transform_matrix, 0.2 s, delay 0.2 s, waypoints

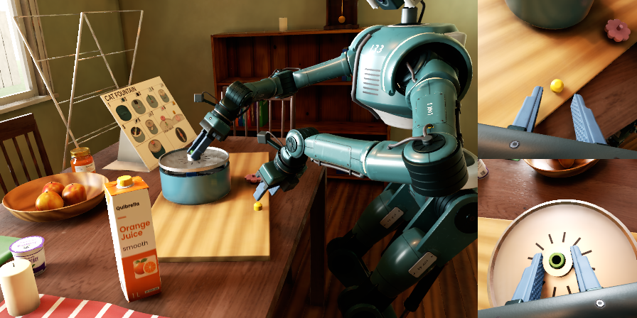R 608 30 885, 64 25 -72, 36 -93 0, 35. L 406 182 824, 42 -49 -77, -76 -65 0, 39. Base. Camera 386 1183 1262, 8 -94 -33, -100 -6 -5
right matrix: 0.677 0.357 0.643 0.608 0.257 -0.934 0.247 0.030 0.689 -0.002 -0.725 0.885; gripper: 0.035
left matrix: 0.496 -0.761 0.419 0.406 -0.585 -0.649 -0.487 0.182 0.642 -0.004 -0.766 0.824; gripper: 0.039
base: 0.000 0.000 0.000

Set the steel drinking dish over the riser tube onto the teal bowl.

right matrix: 0.676 0.358 0.644 0.607 0.257 -0.934 0.248 0.030 0.690 -0.002 -0.724 0.869; gripper: 0.001
left matrix: 0.501 -0.758 0.417 0.406 -0.583 -0.652 -0.485 0.182 0.640 -0.001 -0.769 0.825
